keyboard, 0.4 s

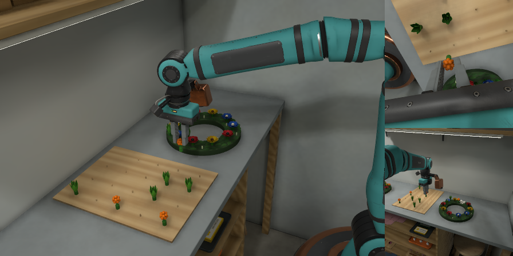R -57 563 895, 0 100 -1, -88 0 48, 21. Camera 692, -2 51 86, 100 4 0

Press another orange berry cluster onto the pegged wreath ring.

> d42 f12 w71 e3 x20
